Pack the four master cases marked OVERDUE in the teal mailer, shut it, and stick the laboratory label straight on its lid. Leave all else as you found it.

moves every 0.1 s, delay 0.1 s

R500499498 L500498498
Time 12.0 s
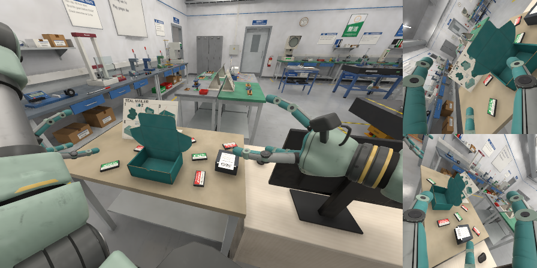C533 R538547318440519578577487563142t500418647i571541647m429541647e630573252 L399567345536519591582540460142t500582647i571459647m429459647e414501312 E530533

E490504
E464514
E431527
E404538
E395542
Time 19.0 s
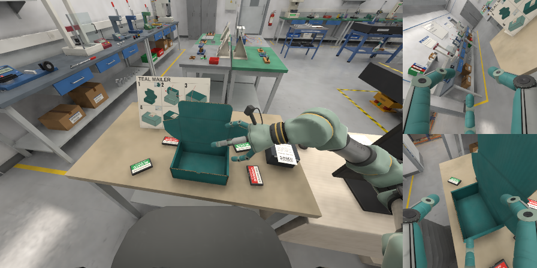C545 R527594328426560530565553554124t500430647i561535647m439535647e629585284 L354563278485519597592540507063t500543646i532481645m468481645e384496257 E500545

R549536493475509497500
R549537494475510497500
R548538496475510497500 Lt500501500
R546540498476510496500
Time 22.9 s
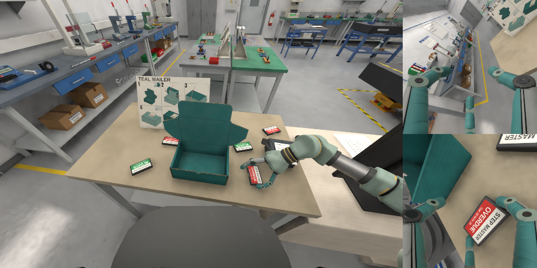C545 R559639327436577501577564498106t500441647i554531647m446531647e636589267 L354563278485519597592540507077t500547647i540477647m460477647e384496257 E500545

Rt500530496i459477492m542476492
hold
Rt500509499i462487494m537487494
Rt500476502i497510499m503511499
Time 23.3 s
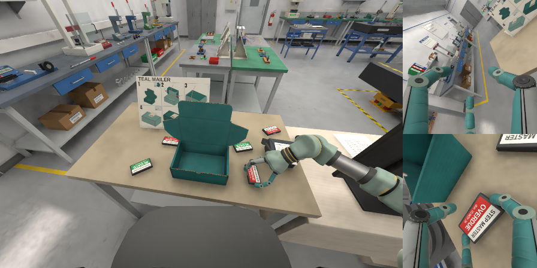C545 R559639327436576501576564498079t500467644i552517647m448517647e636589267 L354563278485519597592540507077t500547647i540477647m460477647e384496257 E500545

Ri497513499m503514499
Ri497514499m503514499
Ri496507499m505507499
Ri493505500m507504500
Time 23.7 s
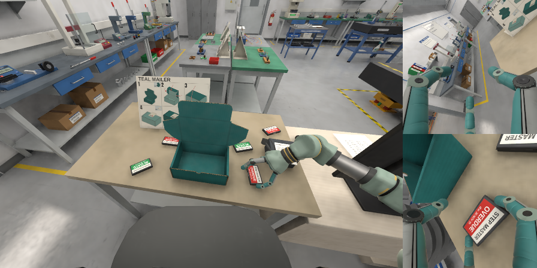C545 R559639327436576501576564498103t500445647i554529646m446530646e636589267 L354563278485519597592540507077t500547647i540477647m460477647e384496257 E500545

R500496499m508501500
R500492499i492500500m508499500
R501486499i491498500m509497500
R501478499i490497501m509496501
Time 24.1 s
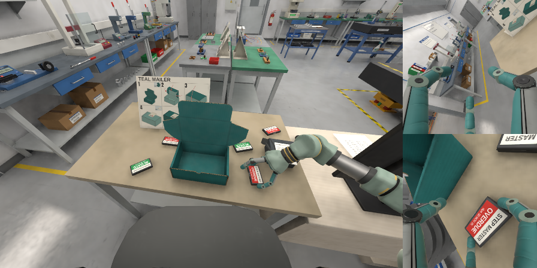C545 R559638327436576501576564498107t500443646i554534646m447534646e636589267 L354563278485519597592540507077t500547647i540477647m460477647e384496257 E500545

R501473499i489495501m510495501
R500471499i489494501m511494501
R500476499i488494501m512494501
R500483499i487494501m513494501
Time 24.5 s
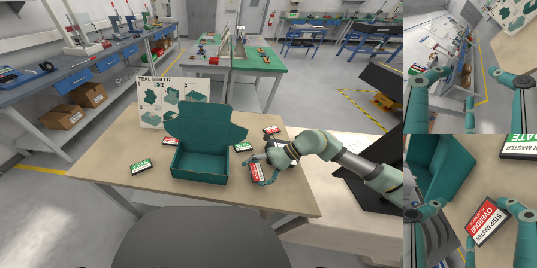C545 R559632327436576502576564498105t500443646i553533646m447532646e637586268 L354563278485519597592540507077t500547647i540477647m460477647e384496257 E500545

Ri487494501
Ri486494500m514495500
Rm515495500
Ri485495500
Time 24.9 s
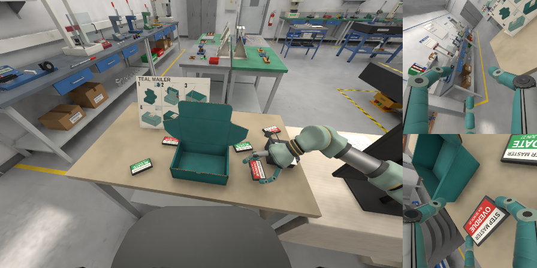C545 R559628327436577502576564498103t500443646i553529646m447529646e638584268 L354563278485519597592540507077t500547647i540477647m460477647e384496257 E500545

Ri484496500m516496500
R500498499m517496500
R497489498i483496500
R492478497i482496500m518496500
R478468495m519496500
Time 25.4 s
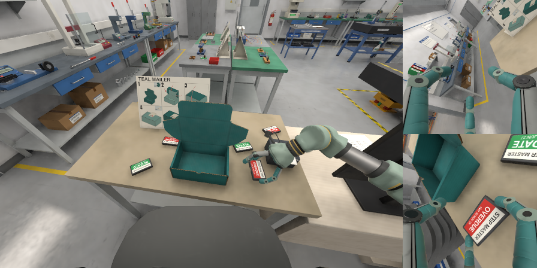C545 R559628327436576501576564498102t500443646i553529646m447529646e638584268 L354563278485519597592540507077t500547647i540477647m460477647e384496257 E500545

R462463493i481496500
R447464492502502500500i480496500m520496500 L500499498
R438468493504503500500
R434472497505505499500i479496499m521496499
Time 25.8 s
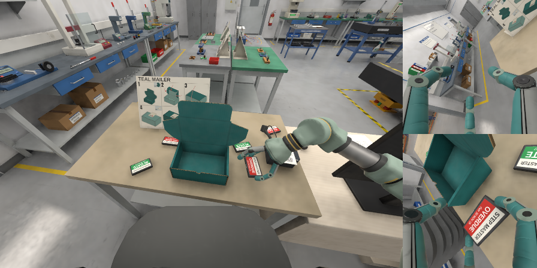C545 R550618325436577502577564498102t500443646i553528646m447529646e635584273 L354563278485519597592540507077t500547647i540477647m460477647e384496257 E500545

R433475501506506499500i478496499m522496499
R433477508507507500500
R434480515508507500500i477496499m523496499
R436486523508506500500
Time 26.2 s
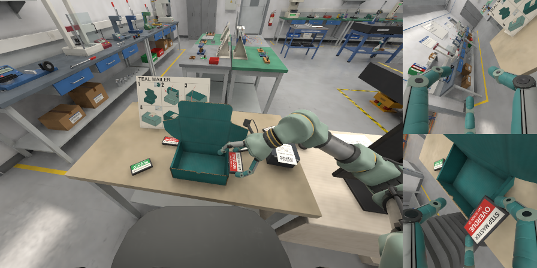C545 R530611326437577510577563497102t500443646i553528646m447529646e626587287 L354563278485519597592540507077t500547647i540477647m460477647e384496257 E500545

R439494528507505500500i476496499m524495499
R447511527505504500500m525495498
R456528523i475496498
R468540515i474496498m526495498
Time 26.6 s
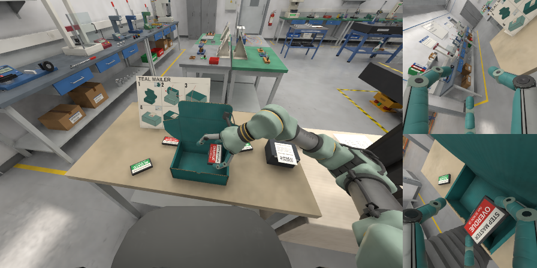C545 R511608334438576519577564497102t500443646i553529646m447529646e610589302 L354563278485519597592540507077t500547647i540477647m459477647e384496256 E500545

R478545508
R485544503i473496498m527495498
R488542501e486529491
R490538501i472496498m528495498
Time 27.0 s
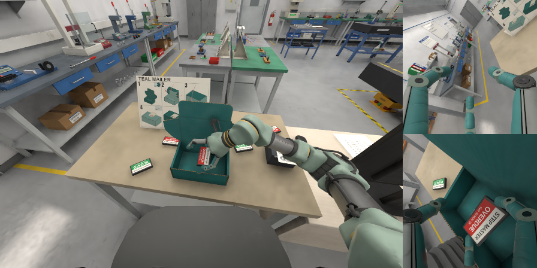C545 R502621338438576520577564497102t500443646i552529646m447529646e602597303 L354563278485519597592540507077t500547647i540477647m460477647e384496256 E500545

R490534500i472496497
R492528500i471495497m529495497
R494522500m530495497 L501498499
R497514499i470495497
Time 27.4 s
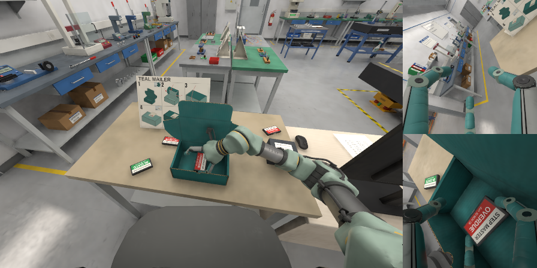C545 R498632338438576520577564497102t500443646i552529646m447529646e599604300 L354563278485519597592540507077t500547647i540477647m460477647e384496256 E500545

Rm531495497
Ri469495497
Ri469495496m532495496
Ri468495496
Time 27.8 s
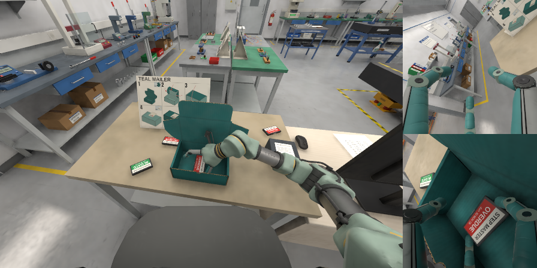C545 R497636338438576521577564497102t500443646i552529646m448529646e598606299 L354563278485519597592540507077t500547647i540477647m459477647e384496256 E500545

Rm533495496
Rt500495500i472497498m529498498
Rt500486500i479502501m522503501
Rt500482500i486506504m515507504
Ri488507504m513507504
Ri490504504m510507504
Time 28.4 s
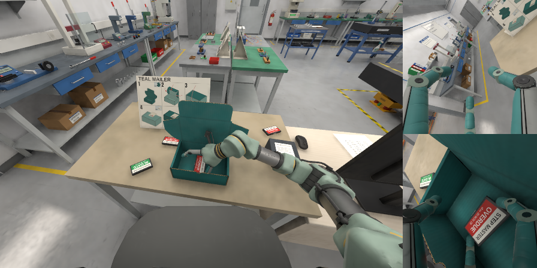C545 R497636338438576521577564497113t500431647i553534648m448532648e598606299 L354563278485519597592540507077t500547647i540477647m459477647e384496257 E500545

Ri491503502m507507502
Ri492502501m504508500
Ri494501500m501509499
Ri496500500m498510498
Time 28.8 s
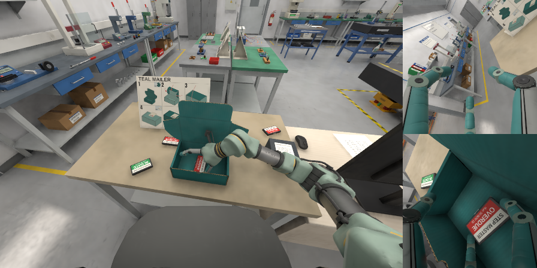C545 R497635339438576520577564497121t500424647i554542650m448533651e597606300 L354563278485519597592540507077t500547647i540477647m460477647e384496257 E500545

Ri498499500m496510498
Ri500498500m493511497
Ri502497499m491511496
Ri506495499m489512496
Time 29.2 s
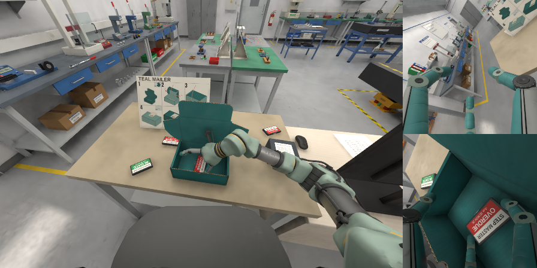C545 R497635339438576520577564497123t500424647i555542649m447534650e598606300 L354563278485519597592540507077t500547647i540477647m460477647e384496257 E500545

Ri510497498m486512495
Ri509498498m485513494
Ri506500498m483513493
Rm483513493
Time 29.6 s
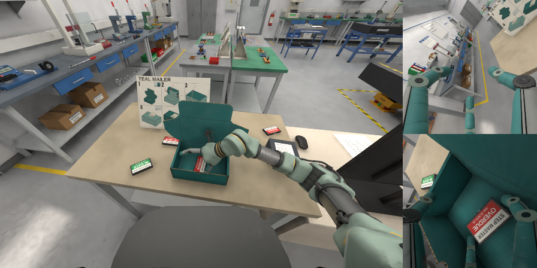C545 R497635339438576521577564497127t500424647i562538648m444535649e598606300 L354563278485519597592540507077t500547647i540477647m460477647e384496257 E500545

Ri503501499m483512492
Rm484512493
Rm485511493
Ri504501499m487511494
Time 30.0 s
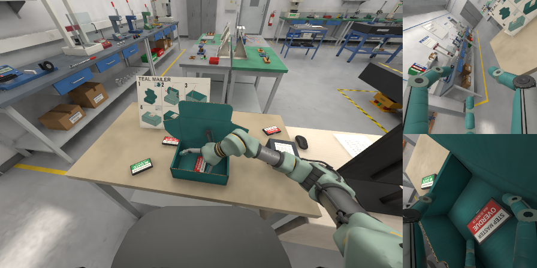C545 R497635339438576520577564497134t500424646i564537647m435538646e598606300 L354563278485519597592540507077t500547647i540477647m459477647e384496257 E500545

Rm488510494
hold
Ri505501499m489510495
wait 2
R504496497t500504501i502500500m498502500
R506487497t500510502i490493502m512493503
R511471497t500522503i473484503m528483504
R514455497t500532501i457476498m544473499
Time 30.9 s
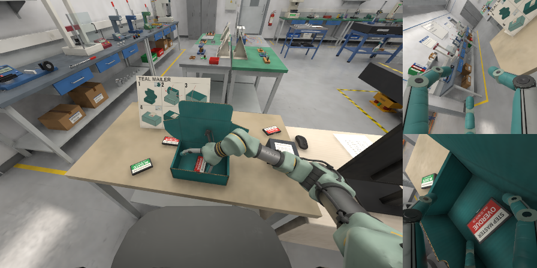C545 R498634338438576520577563496132t500428647i563536648m434539647e598605300 L354563278485519597592540507077t500547647i540477647m459477647e384496257 E500545

R518443496t500531498i460477494m541476494
R521438494t500485497i519511496m482511496
R530439490i534519499
R539444484499502500500i535520500
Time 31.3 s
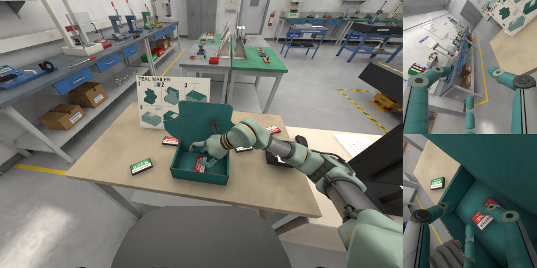C545 R502620338438576521577564497053t500456648i526515647m473515647e602597303 L354563278485519597592540507077t500547647i540477647m459477647e384496257 E500545

R551455480499507501500
R560465477498513501500m495503499
R567474479498518502500t500499500
R570481483497520502500m499500500
